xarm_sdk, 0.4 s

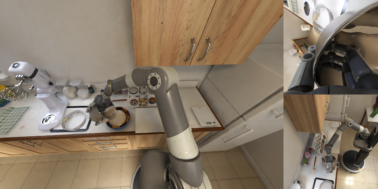R 367 616 226, -32 57 -76, 36 -66 -66, 3, tips 0 -48 187, 30 -20 139, 0 -22 134, -30 -17 143. Base. Head 11 47. Camera 18 173 871, 67 13 -73, 18 -98 0
arm.set_servo_cartesian([366.9, 615.7, 225.9, -139.0, 0.2, 28.9])
arm.set_gripper_position(15)
arm.move_thumb(0.0, -48.4, 187.5)
arm.move_index(30.3, -20.1, 139.4)
arm.move_middle(0.0, -22.3, 134.3)
arm.move_ring(-30.3, -17.4, 143.4)
base.move(0.0, 0.0, 0.0)
head.move(10.7, 47.1)

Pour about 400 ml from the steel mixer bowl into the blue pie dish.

arm.set_servo_cartesian([363.6, 622.0, 225.4, -147.1, 0.1, 29.0])
arm.set_gripper_position(0)
arm.move_thumb(0.0, -36.0, 187.6)
arm.move_index(30.3, -25.2, 133.7)
arm.move_middle(0.0, -28.3, 124.4)
arm.move_ring(-30.3, -23.5, 139.3)
base.move(-0.1, 0.0, 0.0)
head.move(10.6, 47.1)
